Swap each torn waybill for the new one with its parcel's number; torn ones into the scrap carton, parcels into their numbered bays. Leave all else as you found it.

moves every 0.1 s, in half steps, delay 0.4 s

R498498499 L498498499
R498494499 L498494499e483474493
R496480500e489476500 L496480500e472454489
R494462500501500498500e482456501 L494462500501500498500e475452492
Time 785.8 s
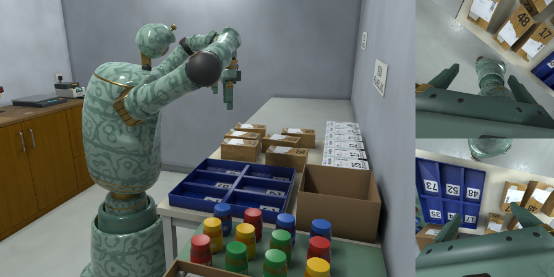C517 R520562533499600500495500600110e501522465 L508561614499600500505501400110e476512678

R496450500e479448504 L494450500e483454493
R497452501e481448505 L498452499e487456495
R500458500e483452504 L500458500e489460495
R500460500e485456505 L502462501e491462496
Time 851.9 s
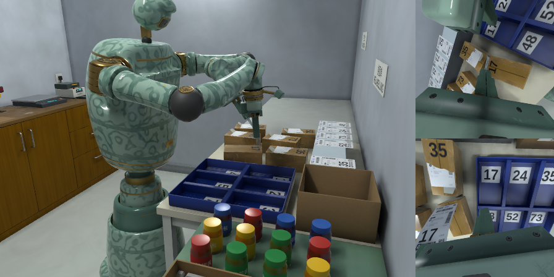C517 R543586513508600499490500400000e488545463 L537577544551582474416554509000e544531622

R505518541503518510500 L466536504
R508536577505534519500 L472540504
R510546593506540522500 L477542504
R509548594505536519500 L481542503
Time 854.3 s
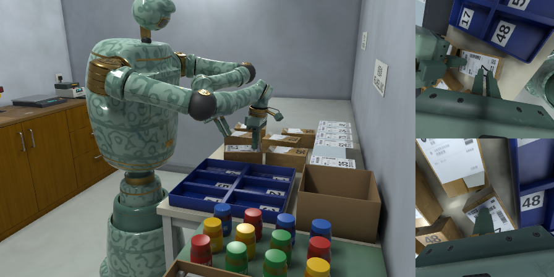C517 R545607544491600504459500409000e498552492 L520594547545586474413548510008e544542615

L487516501
L468500504
L477478510
L506456517
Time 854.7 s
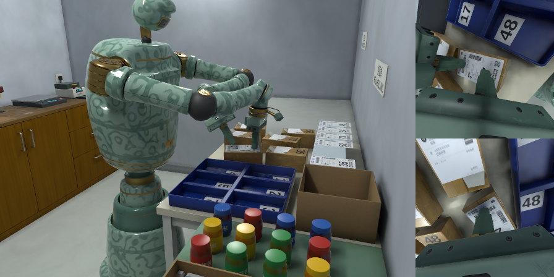C517 R545607544491600503459499409000e498552492 L525602546546585474414550510000e542549619

L537464541
L560484565501500503500
L570494578
R500510500 L572494577501502503510
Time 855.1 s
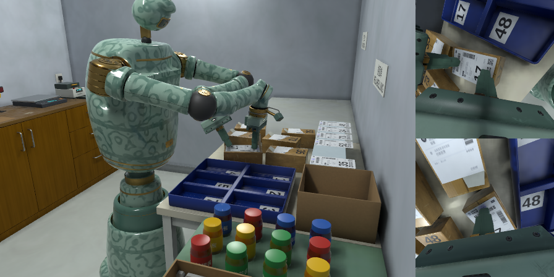C517 R545607544491600504459500409000e498552492 L521602547547584473414550510000e542550617

R500500500 L575492571506508502506
R493490501500496500500 L574490562512518503500
R464488505499476493500 L564486539520532504500
R436494504496458488500 L554482516528544505513
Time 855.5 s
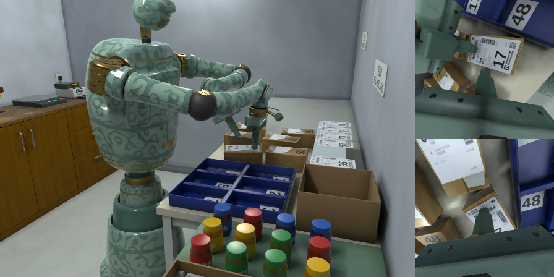C517 R545607544491600504459500409000e498552492 L532597559545585474414549510000e540545638

R448510500497466490500 L548480504532550506500
R480516501499480497500 L545482501532550506513
R497500503499484502500 L546484499529550508500
R499480502500484500540 L546486497527552507511
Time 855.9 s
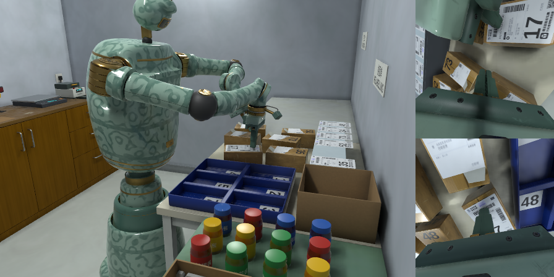C517 R542605545493600502465500406000e497552489 L548595572540588475415545526002e533539657

R498466499499490487540 L543488494525554508500
R496462498498496473540 L541490491523554507515
R496460498498500469540 L538492485519556508500
R496464500497500471540 L538496481515556510517
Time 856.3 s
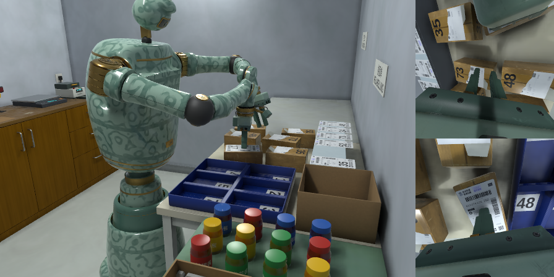C517 R535606545497600500485499401000e496554486 L558591572527595484430531565023e536534653

R497478501499500482522 L539500479514556512500
L535504478513556512518
L534504475510556513500
L534504475507556514518
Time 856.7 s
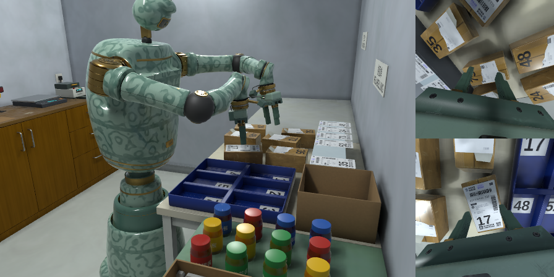C517 R535598545513599499489500401078e495550481 L568589570516598491462514591049e539532645

L531504476508554512500
L526504478507546509500
L517502485504530506500
L509500493503516503500
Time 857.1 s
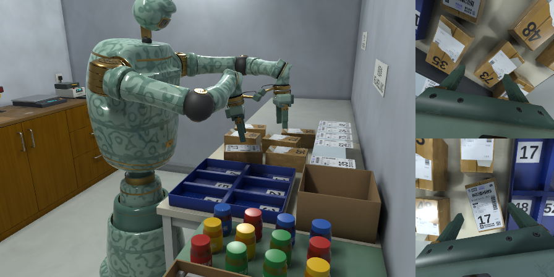C517 R535596545521598498489501401100e495549480 L576590565503600497503503600084e543534632

hold
hold
hold
R504530500497498497500
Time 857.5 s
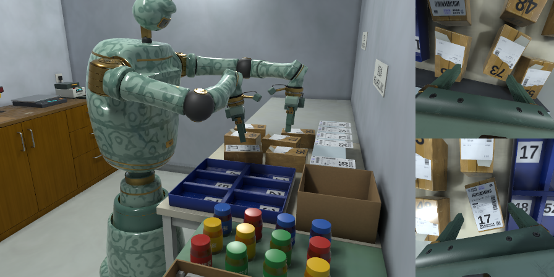C517 R535596545521598498489500401100e495549480 L582590560494600502535501594102e544536619

R509560499499494493500
R505572498e479562504
R501568498e479556504
R497544501
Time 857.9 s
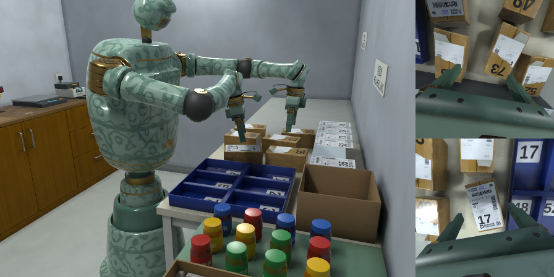C517 R535596545521598498489500401100e495549480 L582590560493600503538500593102e545536618

R497516501
R500502500
hold
hold
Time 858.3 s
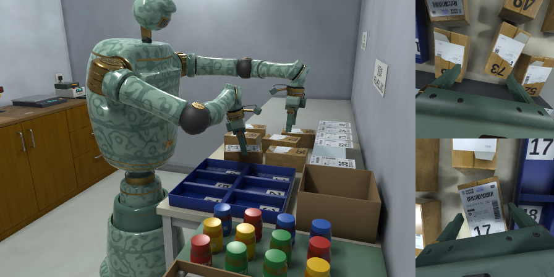C517 R536610545523597498492500400100e492561481 L582590560494600503538500593102e544536618

R497500501498500499479
hold
hold
R500498500
hold
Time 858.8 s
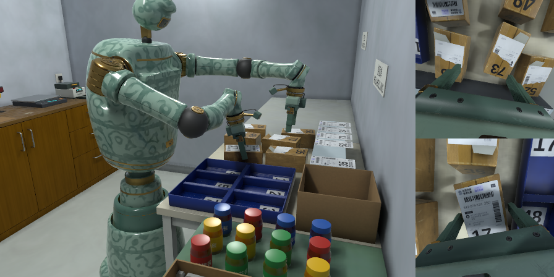C517 R536613545524597498492500400100e491562481 L582590560494600503538500593102e544536618

R500498500500500500495
R498492499
R498458499
R498422499
R498404499
R502406494
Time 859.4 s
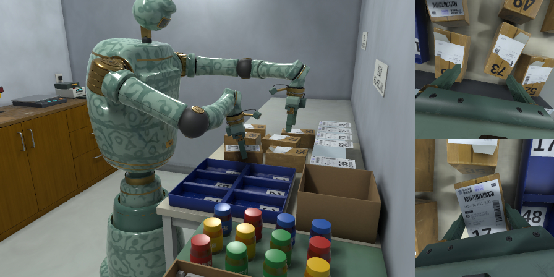C517 R536613545524597497492499400082e491562481 L582591560494600503538500593102e544536618

R514430465500506500500
R530456432500514500500
R540476413500518500500
R542490407501518498500
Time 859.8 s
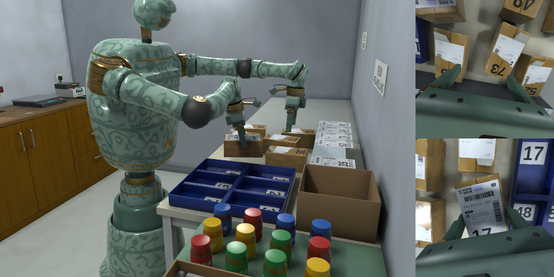C517 R536599545524597498492499400082e494553480 L582591560494600503538500593102e544536618

R543496405501518498500e476510458
R541496404500518500500
R539496410500518500500
R534496421498516499500
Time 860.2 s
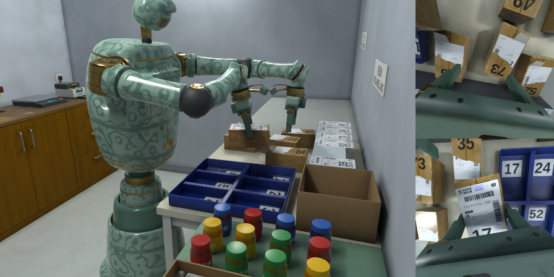C517 R542588532523597496484500401082e493545472 L582591560494600503538500593102e544536618

R523496449498512499500
R510496476
R503498493
hold
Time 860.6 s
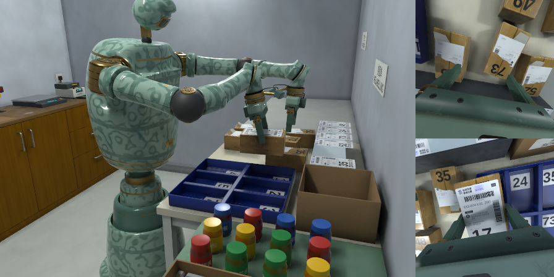C517 R551588512522597493470500404082e489546464 L582591560494600503538500593102e544536618

hold
hold
hold
hold
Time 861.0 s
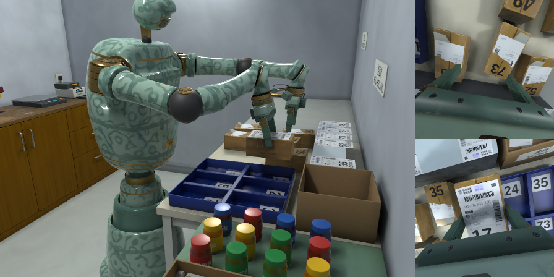C517 R554588504522597491465500406082e488546462 L582591560494600503538500593102e544536618

R497502501
R497530501
R500560500
R500570500
R500566500
R498562499
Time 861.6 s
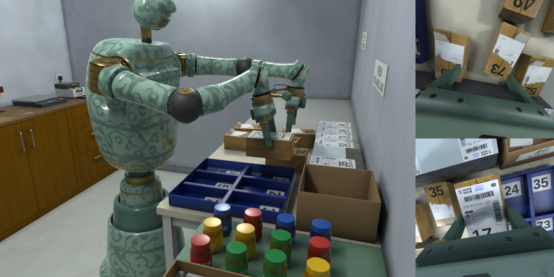C517 R554588504522597491466500406082e488546462 L582591560494600503538500593102e544536618

R498556499
R499536502
R499514502501500498510
R497502501
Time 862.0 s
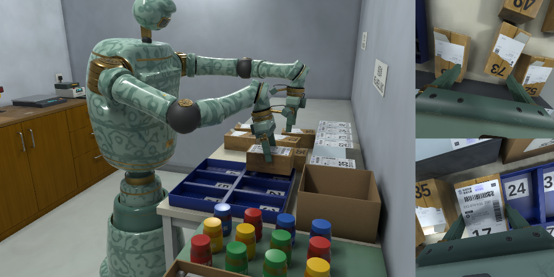C517 R555605504522597491465499406082e485556464 L582591560494600503538500593102e544536618

hold
hold
R500500500
hold
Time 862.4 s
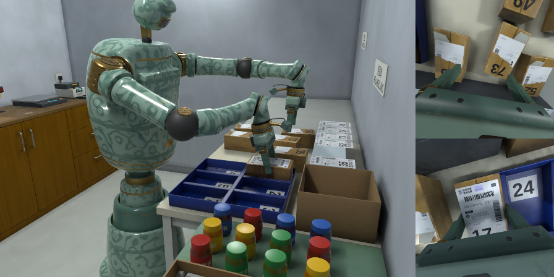C517 R555612504523597492466500406083e484559465 L583591560494600503538500593102e544536618

R500492500
R501460498500502500500
R501426498500504500487
R484412496504518500500
R466412493512534498471
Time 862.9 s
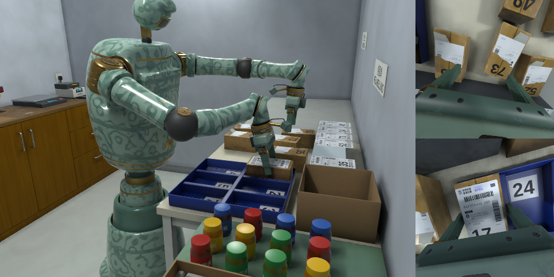C517 R554612504523597492466500406092e484559465 L582591560494600503538500593102e544536618

R450420490517548496500
R439428490519556495481
R435430489519560497500
R437432490519560497482
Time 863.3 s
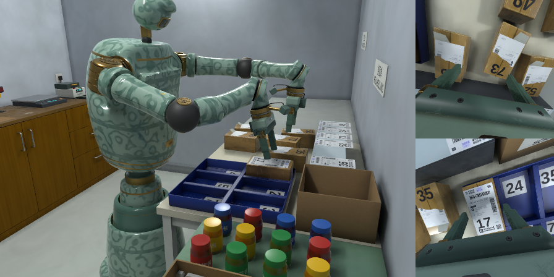C517 R553596503523597492456503410065e486552462 L582591560494600503538500593102e544536618

R441436491519556497500
R445444493516550498500
R463462496512534498500
R482482497506518500500
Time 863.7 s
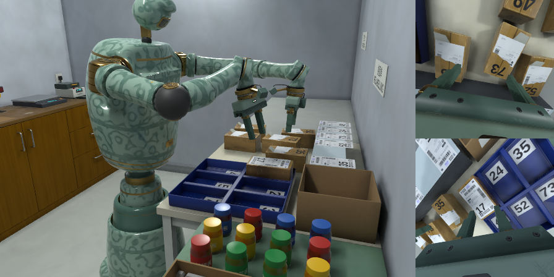C517 R540580501525597495424516437028e480541451 L582591560494600503538500593102e544536618

R492494499
hold
hold
hold
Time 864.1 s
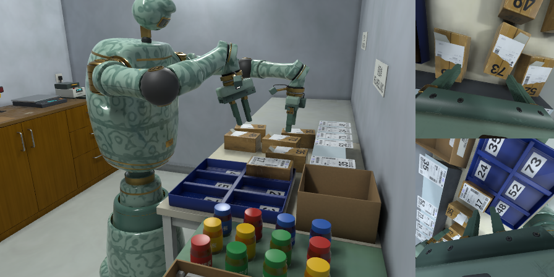C517 R531569500526596497409524465024e474530444 L582590560494600503538500593102e544536618

L484502459
L471508417
L465512400500502500500
L467516407
L476538436
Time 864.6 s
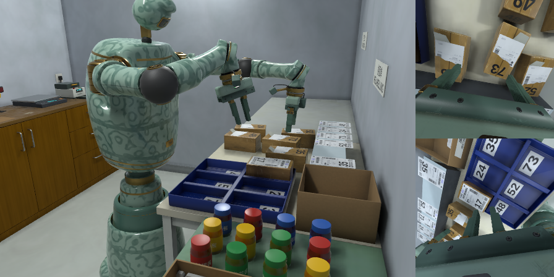C517 R531569500526597497409523467024e474529444 L582591560494600503538500593102e544536618

L488562465
L495578485e490538481
L500578496e491536490
L500550500
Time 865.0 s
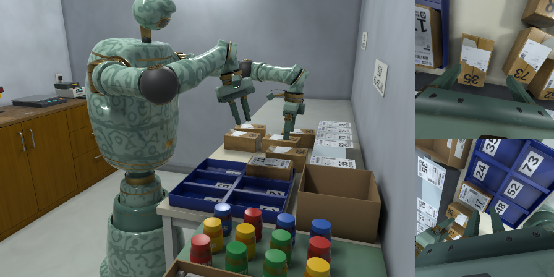C517 R531569499525597497409523467024e474529444 L576593540493600503539500592102e543537602

L499518502
L499502502
hold
R500500500
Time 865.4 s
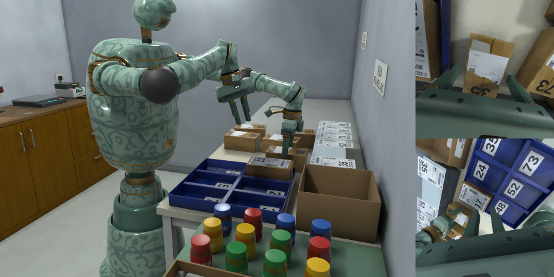C517 R531569500525597497409523467024e474529444 L574609535493600503538500592102e540545596

L500500500500500500476
hold
hold
L497498501
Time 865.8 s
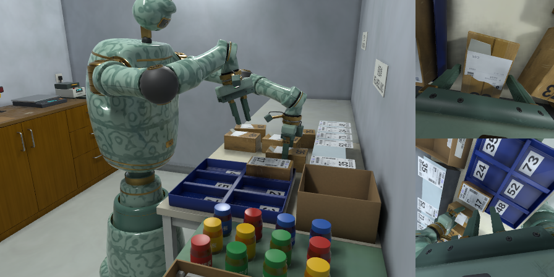C517 R531569500526597497409523467024e474529444 L574612536493600502538500592102e540547595

L497498501500500500495
hold
L500494500
L500478500
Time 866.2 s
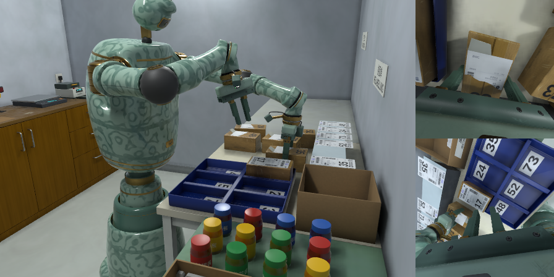C517 R531569500525597497409523467024e474529444 L574612536493600502538500592082e540547595

L498460499
L498464499
L499480502
hold
L500496500
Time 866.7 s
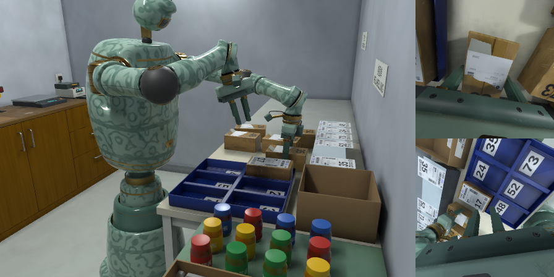C517 R531569500525597497409523467024e474529444 L574610536493600502538500592081e540546596

hold
hold
R485524537513512494500 L456498508501488498500
R473552573528524490500 L412500516501474498500
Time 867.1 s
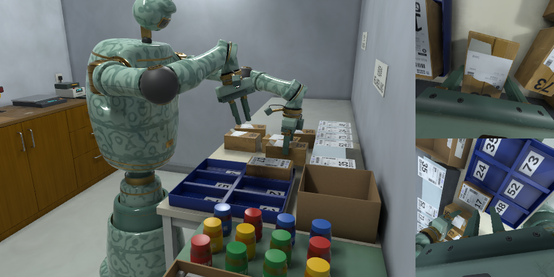C517 R531569500525597497409523467024e474529444 L574605536493600502538500592081e541544597

R467560586533528488500e500568506 L394504522499470502500
R468560584533530488500e500572511 L396510518498470504500
R475560583531528489500e506572522 L412524514499474502500
R482558586526522489500 L433532510500482500500
